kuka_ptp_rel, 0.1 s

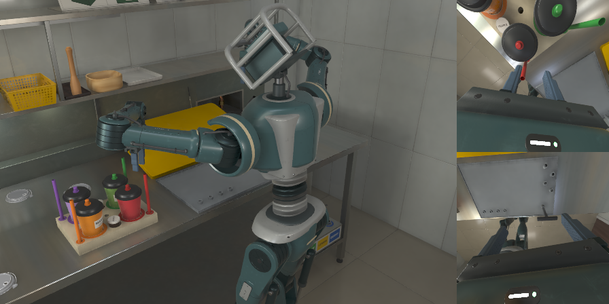R joints 131 62 -99 97 -67 114 -142, 401 -338 434, 0 0 -100, 0 -100 0, 110. L joints 112 51 -113 106 98 -81 81, 459 246 232, 5 3 -100, 49 -87 0, 44. Torso joints 486. Base. Camera -664 1016 902, 60 -67 -43, -75 -66 -2

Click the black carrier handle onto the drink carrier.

L: PTP_REL {A1 -0.51, A2 -2.14, A3 1.16, A4 -0.28, A5 0.66, A6 -0.30, A7 -4.36}
